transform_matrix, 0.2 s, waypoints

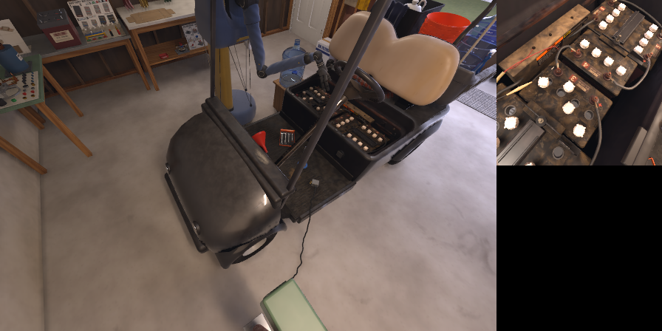R 495 -906 760, 28 -54 -80, -80 -59 12, 152, tips 0 -109 166, 15 107 168, -15 107 168. Base. Camera -934 -1978 1822, 29 51 -81, 87 -50 0
matrix: 0.536 -0.798 0.276 0.495 -0.601 -0.590 -0.539 -0.906 0.593 0.123 -0.796 0.760; gripper: 0.152; thumb: 0.000 -0.109 0.166; index: 0.015 0.107 0.168; middle: -0.015 0.107 0.168
base: 0.000 0.000 0.000

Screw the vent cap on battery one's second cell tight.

matrix: 0.591 -0.757 0.280 0.474 -0.614 -0.647 -0.452 -0.882 0.523 0.095 -0.847 0.750; index: 0.015 0.106 0.168
base: 0.000 0.000 0.001
